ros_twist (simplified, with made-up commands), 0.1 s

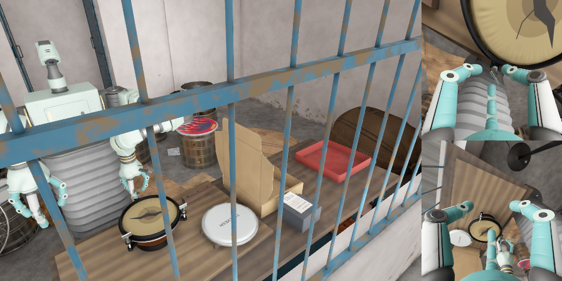R 612 -163 366, 0 0 -100, -99 11 0, 74, tips 0 -45 146, 39 22 147, -39 22 147. L 404 126 160, 0 0 -100, 88 -47 -1, 41, tips 0 29 146, 25 -14 146, -25 -14 147. Base. Camera 1303 -80 822, -74 49 -46, 57 82 -6

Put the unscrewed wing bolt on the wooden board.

right_twist: {linear: {x: 0.000, y: 0.000, z: 0.000}, angular: {x: 0.00, y: 0.00, z: 0.00}}
right_gripper: {position: 0.074}
right_thumb: {thumb_x: 0.000, thumb_y: 0.000, thumb_z: 0.000}
right_index: {index_x: 0.000, index_y: 0.000, index_z: 0.000}
right_middle: {middle_x: 0.000, middle_y: 0.000, middle_z: 0.000}
left_twist: {linear: {x: 0.000, y: 0.000, z: 0.000}, angular: {x: 0.00, y: 0.00, z: 0.00}}
left_gripper: {position: 0.041}
left_thumb: {thumb_x: 0.000, thumb_y: 0.000, thumb_z: 0.000}
left_index: {index_x: 0.000, index_y: 0.000, index_z: 0.000}
left_middle: {middle_x: 0.000, middle_y: 0.000, middle_z: 0.000}
cmd_vel: {linear: {x: 0.000, y: 0.000}, angular: {z: 0.00}}
